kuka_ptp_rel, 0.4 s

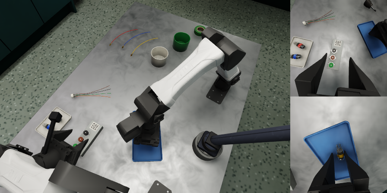R joints 69 35 82 61 86 -48, 221 62 868, -4 6 -100, -89 -47 1, 33. L joints -15 15 106 67 54 78, 379 249 951, 4 -59 -81, -100 -10 2, 66. Camera 105 271 1546, 26 -40 -88, -82 -57 2

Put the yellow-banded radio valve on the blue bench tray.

R: PTP_REL {A1 0.00, A2 -0.01, A3 -4.62, A4 5.72, A5 0.00, A6 0.00}
